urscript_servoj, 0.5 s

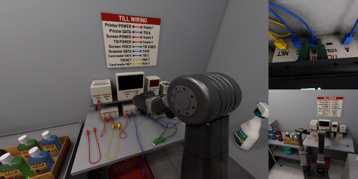R joints -81 28 84 -6 37 9, 233 571 961, 14 49 -86, -97 26 -2, 16. Torso joints 350. Base. Head 60 24. Camera -124 82 1426, 46 79 -41, 86 -51 0
servoj([-1.4079, 0.4944, 1.4723, -0.1038, 0.6406, 0.1584])
rq_move(219)
set_torso([0.350])
set_base([0.000, 0.000, 0.0000])
set_head([1.0408, 0.4190])

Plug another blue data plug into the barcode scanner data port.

servoj([-1.4087, 0.4869, 1.4786, -0.1060, 0.6421, 0.1611])
rq_move(193)
set_head([1.0385, 0.4203])
